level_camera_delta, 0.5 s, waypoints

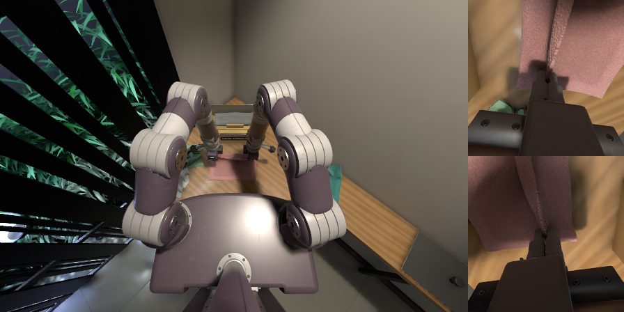R 91 828 407, 0 100 1, 2 -1 100, 6. L -100 828 408, 1 100 1, -3 1 -100, 5. Base. Head 0 63. Camera 1662, 0 89 45, 100 0 0

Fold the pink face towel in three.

R502500512500500499501 L500499513500500500499 B500500500
